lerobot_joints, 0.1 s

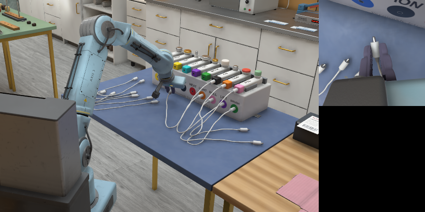R joints -2 34 -32 99 48 36 -69, 644 -190 48, 53 -5 -85, -10 -99 0, 12. Torso joints 344. Camera -834 -489 706, 88 20 -44, 24 -97 2
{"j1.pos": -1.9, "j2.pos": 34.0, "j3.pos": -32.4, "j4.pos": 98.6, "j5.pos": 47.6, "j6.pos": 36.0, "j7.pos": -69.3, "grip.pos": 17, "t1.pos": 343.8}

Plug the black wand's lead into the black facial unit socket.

{"j1.pos": -7.7, "j2.pos": 36.3, "j3.pos": -40.3, "j4.pos": 97.4, "j5.pos": 47.3, "j6.pos": 35.9, "j7.pos": -58.7, "grip.pos": 0, "t1.pos": 343.0}
